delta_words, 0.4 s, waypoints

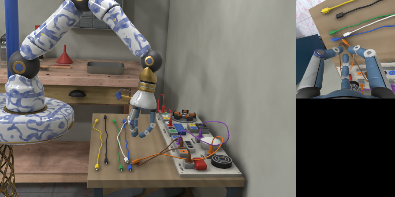R -8 456 1171, -13 98 -16, 63 21 75, 13, tips 0 -15 145, 13 7 145, -12 7 145. Base. Camera 562, 2 27 96, 100 -6 0

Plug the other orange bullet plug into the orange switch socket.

R right 1 down 47 near 1 cw 5 open 9t500497501i504502502m496503502 B500500500
